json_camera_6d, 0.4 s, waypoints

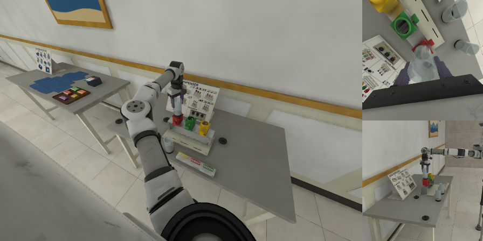R -24 -107 776, 0 72 69, -78 43 -45, 57. Base. Head 27 44. Camera 721, 0 -72 -69
{"arm": {"position": [-0.024, -0.107, 0.776], "rotation": [0.622, 0.543, -0.564, -0.783, 0.429, -0.451], "gripper": 0.057}, "base": [0.000, 0.000, 0.000], "head": [0.479, 0.760]}

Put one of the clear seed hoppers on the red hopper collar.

{"arm": {"position": [-0.024, -0.106, 0.777], "rotation": [-0.199, 0.676, -0.709, -0.980, -0.137, 0.144], "gripper": 0.048}, "base": [0.000, 0.000, 0.000], "head": [0.479, 0.760]}
